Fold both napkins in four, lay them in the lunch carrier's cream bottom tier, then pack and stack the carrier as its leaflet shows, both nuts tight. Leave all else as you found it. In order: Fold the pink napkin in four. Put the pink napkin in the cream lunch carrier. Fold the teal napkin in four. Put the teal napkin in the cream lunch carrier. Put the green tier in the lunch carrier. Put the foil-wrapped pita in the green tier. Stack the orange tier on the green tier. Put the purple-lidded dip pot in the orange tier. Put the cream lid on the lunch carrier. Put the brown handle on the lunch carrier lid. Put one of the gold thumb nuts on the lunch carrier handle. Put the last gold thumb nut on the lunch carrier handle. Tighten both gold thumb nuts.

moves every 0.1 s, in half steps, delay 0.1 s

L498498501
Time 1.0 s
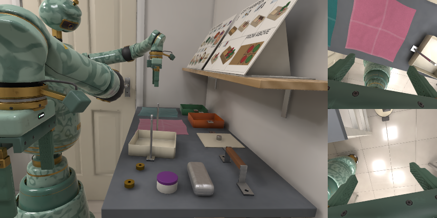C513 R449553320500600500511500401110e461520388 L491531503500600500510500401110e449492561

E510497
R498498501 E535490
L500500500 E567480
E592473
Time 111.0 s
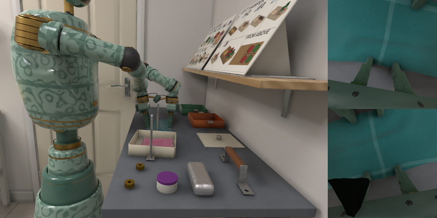C513 R484587512523597500496501400051e466501447 L512587510497600500505500600040e470514566

hold
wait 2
R500506500500500502497 L500508500500500500497
hold
R500504498500500500497 L500506500
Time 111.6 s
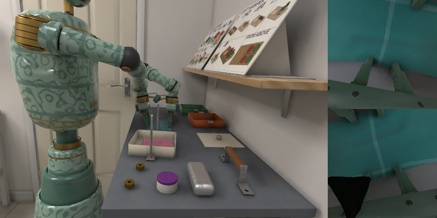C513 R484587512523597500496501400049e466501447 L512587510497600500505500600040e470514566

R500506498 L500506502500500500497
R500506500500500500497
L500506502500498500497
R500506500500500500497
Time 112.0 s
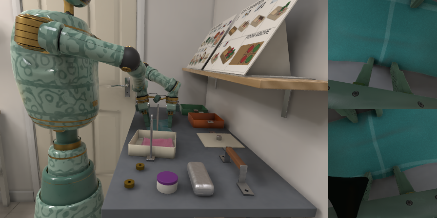C513 R484587512523597500496501400045e466501447 L512587510497600500505500600035e470514566

L500506500500500500497
R500506498500500500497
L498508500500500500497
R500506498500500502497
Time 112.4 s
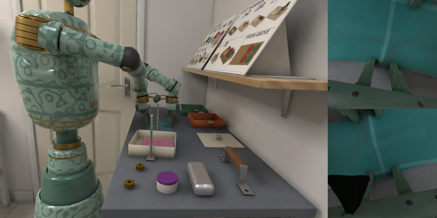C513 R484587512523597500496501400041e466501447 L512587510497600500505500600031e470514566

L498506502500500500497
R500506500500500500497
L500508502500500502497
R500506500500500500497
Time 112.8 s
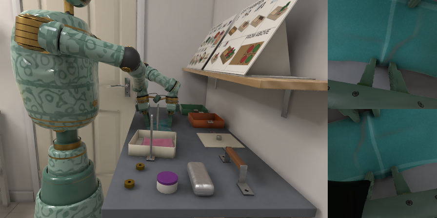C513 R484587512522597500496501400037e466501447 L512587510497600500505500600027e470514566

L500506500500500500497
R500506500500500500497
L498508502500498500497
R500506500500500500497
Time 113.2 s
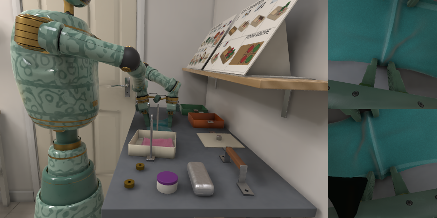C513 R484587512523597500496501400033e466501447 L512587510497600500505500600022e470514566

L500506502500500500497
R500506498500500502497
L498508502500500500497
R500506500500500500497
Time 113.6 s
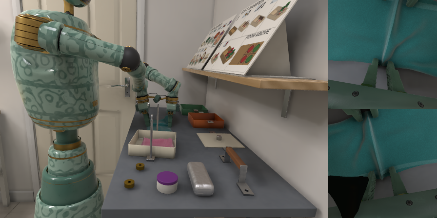C513 R484587512523597500496501400029e466501447 L512587510497600500505501600019e470514566

L498506502500500500497
R500506500498500500497
L500508502
R500506498500500500497
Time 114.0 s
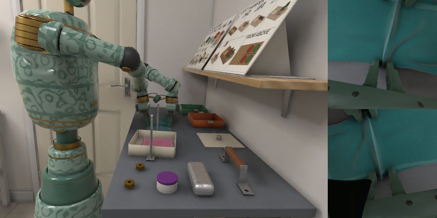C513 R484587512523597500496501400025e466501447 L512587510497600499505501600016e470514566

R500506498
R500506498500500500497
hold
R500508498498500500497
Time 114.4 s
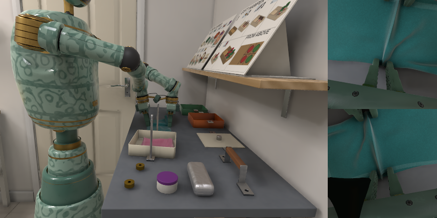C513 R484587512523597500496501400021e466501447 L512587510497600499505501600016e470514566

L500506502
R500506498500500502497
hold
R500506498498500500497
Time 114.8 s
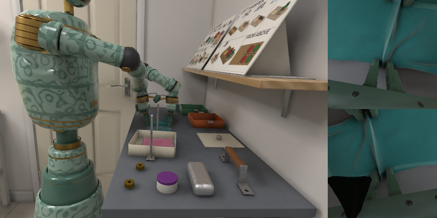C513 R484587512523597500496501400017e466501447 L512587510497600499505501600016e470514566

R500506498498500500500
hold
R500500500500500500500 L500500500
hold
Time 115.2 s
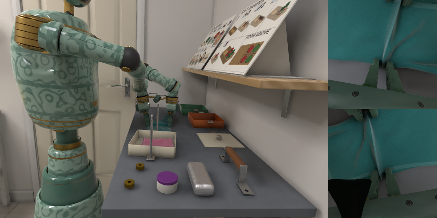C513 R484587512523597500496501400015e466501447 L512587510497600499505501600015e470514566

hold
hold
hold
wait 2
R500502500500500504500
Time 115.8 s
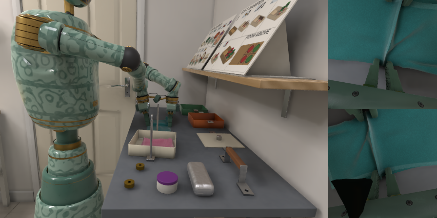C513 R484586512523597500496501400015e466501447 L512587510497600499505501600014e470514566

R500502500501500512500
R500504500501500520500
R500504500502500524500
R500504500501500520500
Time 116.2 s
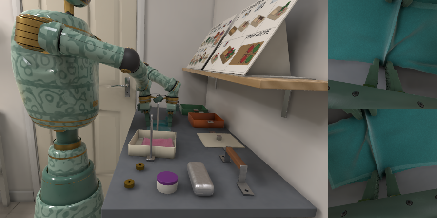C513 R484587512513599501496501400015e466502447 L512587510497600500505501600014e470514566

R500504500501500512500
hold
hold
R500504500500500500493 L500500500500500500493
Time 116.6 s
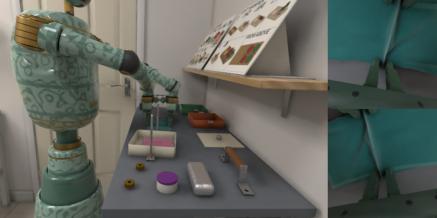C513 R484587512505600501496501400015e466504446 L512587510497600500505501600014e470514566

R500502500500500500493 L500502500500500500493
R500502500500500500494
hold
R500504498 L500504500
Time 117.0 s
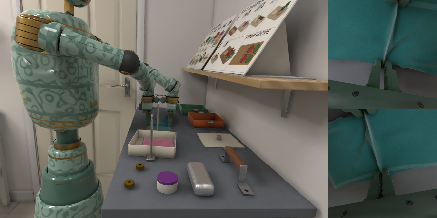C513 R484587512505600501496501400004e466504447 L512587510497600499505501600009e470514566

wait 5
L500502500
R500502498
hold
R500504498
L500504500
hold
hold
hold
L500502500
R500502498
hold
R500504498 L500504500
hold
hold
L500502500
hold
L500504500
R500502498
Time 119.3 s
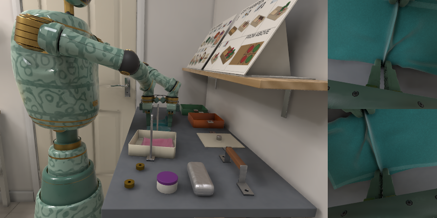C513 R484587512505600501496501400004e466504447 L512587510497600499505501600009e470514566

hold
R500504498 L500502500
hold
hold
L500504500
hold
R500502498
hold
R500504498 L500502500
hold
hold
L500504500
hold
hold
L500502500
hold
R500502498 L500504500
hold
hold
R500504498 L500502500
hold
hold
L500504500
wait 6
R500502498
hold
hold
R500500498 L500500500
R500498498 L500498500
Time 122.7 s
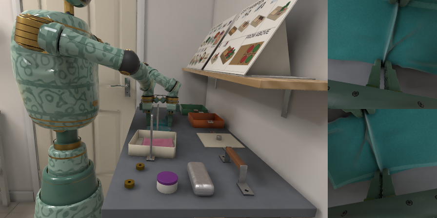C513 R484587512505600501496501400004e466504446 L512587510497600499505501600009e470514566

R500496498 L500496500
R500492500 L500492500
R498480500 L500480500
R498468500 L500468500
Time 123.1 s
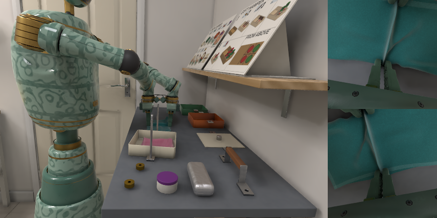C513 R485586512505600501496501400004e466504446 L512586510497600499505501600009e470514566

R500454500 L498456500500500500495
R500446500 L498448500
R500450500 L498450500
R498462500 L500460500
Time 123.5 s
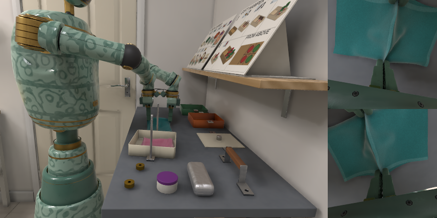C513 R485577512505600501496501400004e468498445 L512578510497600499505501600002e471510569

R498478500 L498478500
hold
hold
L500500498
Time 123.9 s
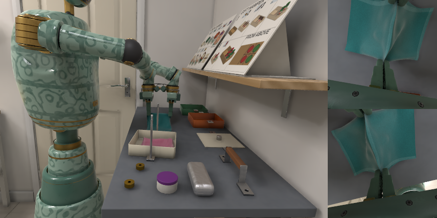C513 R484572512505600501496501400004e468494444 L512573510497600499505501600002e472507570

hold
hold
hold
R498500500
hold
R498500500
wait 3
R500478498498496498500 L500476502498496498500
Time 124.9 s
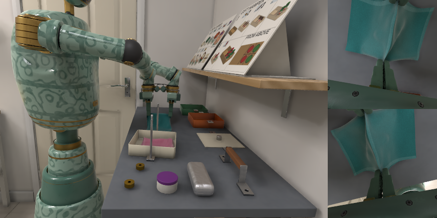C513 R484572512505600501496501400004e468494444 L513573510497600499505501600002e472507569

R500452494496490496500 L500448504496490496500
R503426488492476495500 L503418512491478493500
R509416477487464493500 L505406512487466491500
R521422460483458491500 L514410501485458487500
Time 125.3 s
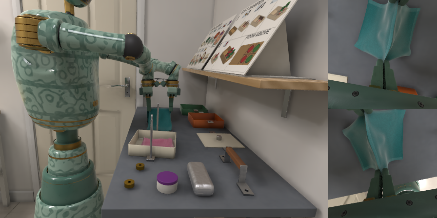C513 R485564511507600498504498400004e469488443 L513563511500600496497504600002e472502574

R534440442481456491500 L525430484483456487500
R551464418481456491500 L538454461483456487500
R562486402481458491500 L546478445485458487500
R569498393481458489500 L550490435485458485500
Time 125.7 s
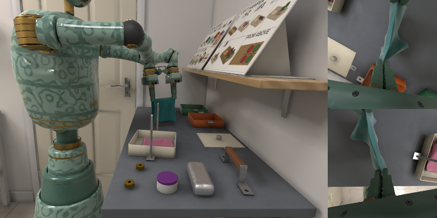C513 R491551499516598490534485407004e470479435 L518548508512598486467517593002e472495578

R569500395483458487500 L548494433485458485500
R567500395483458485500 L544498431483456485500
R565500393483458485500 L539502427483458485500
R563504392483458487500 L533506424485458483500
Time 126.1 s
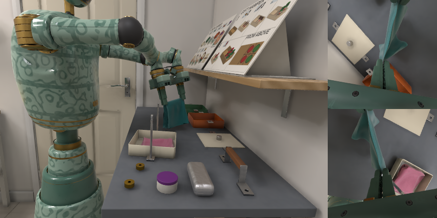C513 R506551477528595485558471424004e470481418 L528547494526595482443530576002e475496567

R561506390485458487500 L529508420485456483500
R555508392485458485500 L523512418485456485500
R551508392483458485500 L517516417483458485500
R547512391483458485500 L510520413485458485500
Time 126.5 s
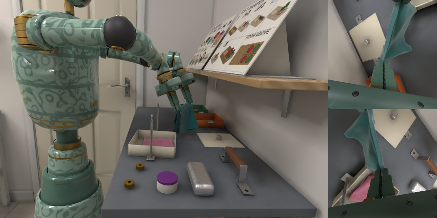C513 R519552454542590486575457449004e466485398 L534549478541589482426544551002e478498553

R545512393485458485500 L508522409485458485500e491512402
R543512397485460487500 L506524409485458485500
R542510405485462487500 L504522414487462485500
R531508428489470489500 L502518436491472489500
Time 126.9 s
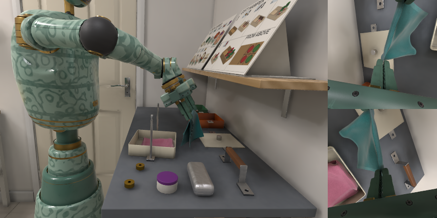C513 R529555432554584490581445479003e457489381 L536553459554583487420556521002e476501533

R519504455493480492500 L499510458493482490500
R509500479 L499506482496490494500
L500502496
hold
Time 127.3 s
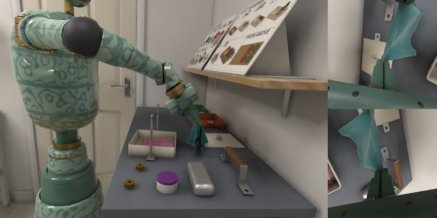C513 R533556420560580495580440495003e451491375 L536556449561579491421561506002e471503519

hold
hold
hold
hold
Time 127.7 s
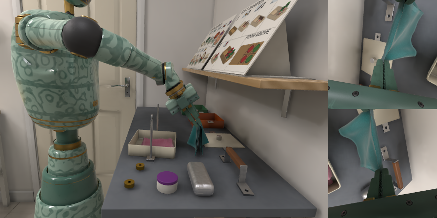C513 R533556421560580495580440495003e451491375 L536556449561579491421562506002e471503519

hold
hold
hold
hold
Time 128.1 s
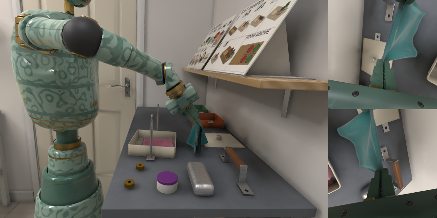C513 R533556421560580495580440495003e451491375 L536556449561579491421562506002e471503519

hold
hold
hold
hold
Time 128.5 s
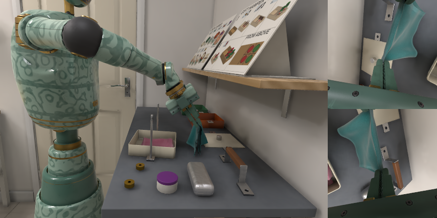C513 R533556421560580495580440495003e451491375 L536556449561579491421562506002e471503519

hold
hold
hold
hold
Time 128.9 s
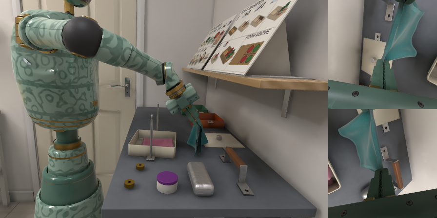C513 R533556421560580495580440495003e451491375 L536556449561579491421562506002e471503519

hold
hold
hold
hold
R480504501 L478504501
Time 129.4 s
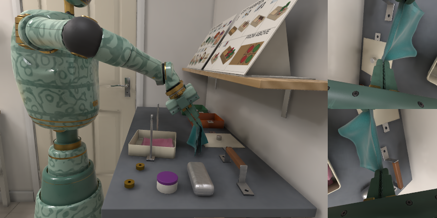C513 R533556421560580495580440495003e451491375 L536556449561579491421562506002e471503519

R456508505e485496483 L454510505
R436512506 L436512506
R424512507 L424514507
R420514507500500502500 L418516507500500504500e504514526
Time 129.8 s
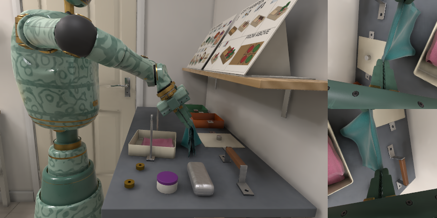C513 R524558422560580495580440495003e448490372 L526558450561578491422562506002e472506524

R420514507500500504500 L420514507500498506500
R420516509501500508500 L420514507503498508500
R422516507501500510500 L420518507503500510500
R428520507501500510500 L426522507503500512500
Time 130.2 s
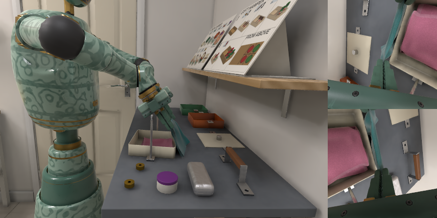C513 R507561423557582495582443494003e443492367 L510561451558581492419559506002e473509529

R434526506501500512500 L432526507501500512500
R438530506501500514500 L438532506501500514500
R442534506501500514500e496504496 L442534506501500514500
R450536505501500512500 L448536503503500512500
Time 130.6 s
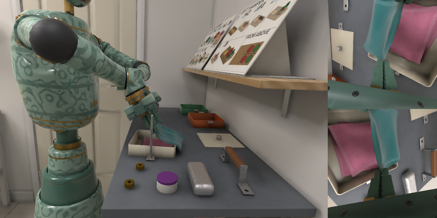C513 R493567424550586496586450494003e439494364 L496567453551586492415551506002e471513530

R458534505501500512500 L458536503503500512500
R466534502501500512500 L464536502501500512500
R470536504501500512500 L470534504501498510500
R476532504501500510500 L476532504501500510500
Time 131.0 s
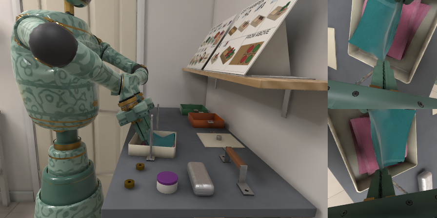C513 R485574425543590496590457494003e439496364 L488574453544590493411544507002e469518530

R482526501501500508500 L482526501501500508500
R490514501 L490514501
L494504500500500502500
hold
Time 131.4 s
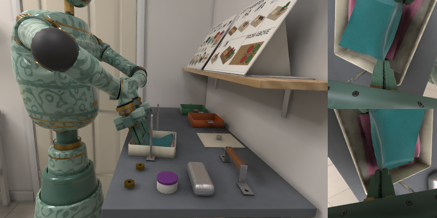C513 R482579425539592496592461493003e439499365 L485579454540591494409540507002e468521530

hold
R500498500500500500515 L500500500500500500517
hold
hold
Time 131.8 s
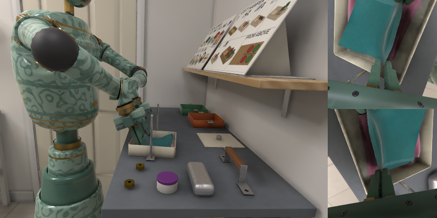C513 R482579425539592496592461493003e439499365 L485579454540592494409540507019e468520530

hold
hold
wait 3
R498496500 L498496500e504492500
R494478500 L496480500
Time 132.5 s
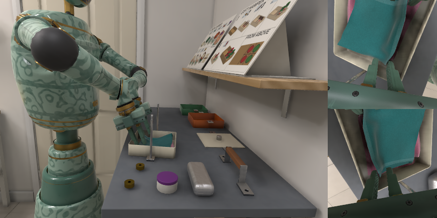C513 R482579425539592497592461493018e439499365 L485579454540592494409540507019e468521530

R492458501 L492460503
R492444503 L491446509
R494438506 L487444521
R501440510 L487458553
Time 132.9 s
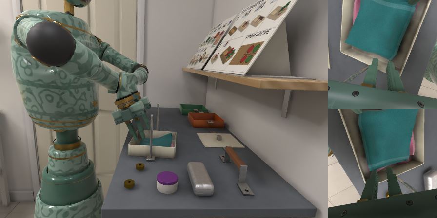C513 R481572426539592497592461493018e438495363 L483572454540592493409540507019e470517531

R509446511 L487474583500498500500
R525450512500498500500 L495480603500494502500
R543454511500496502500 L505478606498488504500
R571462507500494504500 L517474603496480506500
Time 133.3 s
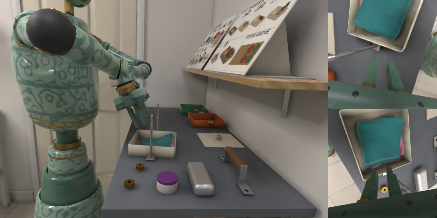C513 R483560428539592497592461494018e439489363 L481565469540592493409540506019e474513545

R592470504500490504500 L527472600497476508500
R604472501500490504500 L531472598497474510500
R604472497500490504500e536480534 L531470598497474510500
R597468482500492506500e528482526 L531470598497472510500
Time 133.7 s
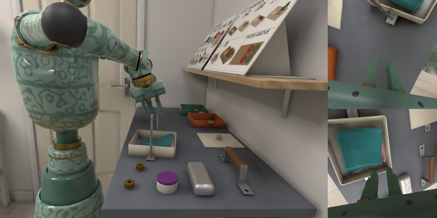C513 R501553429536593499593464499018e445485368 L486560490536593496407535490019e473507565

R588466462501494508500e522488523 L531470598497472508500
R574466439501496510500 L528470594497474508500
R555468426501498510500 L528472588497476508500
R536476435499500508500 L521478569498480506500
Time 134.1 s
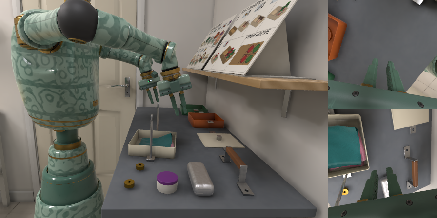C513 R520546422530595501595470504018e450482373 L493553510530595499408528471019e468501583

R521484456 L513486543498488504500
R511494479 L505492522500494502500
R503498492500500500500 L503498508
hold
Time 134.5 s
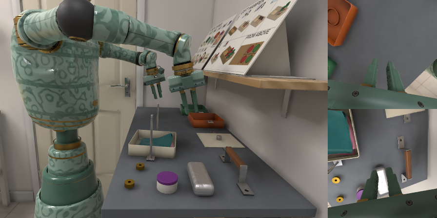C513 R525543411526597501596474504018e450481373 L496550521526596501411525462019e464497591

hold
R498500500 L498500500
R498510500e502522498 L498510500e502508502
R500528500e504554496 L500526500e508518501
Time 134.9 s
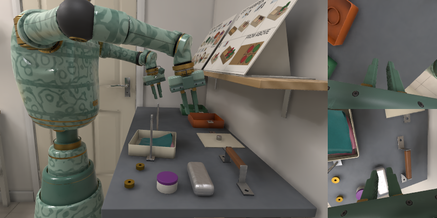C513 R525543411526597501597474504018e450481373 L496550521526596501411525462019e464497591

R500546500e504576494 L500544500500500502500e510528503
R502554500e504580494 L502554500e510532501
R500548500e504570496 L500548500e510532501
R498540500500502500500e504560496 L498538500e510530503
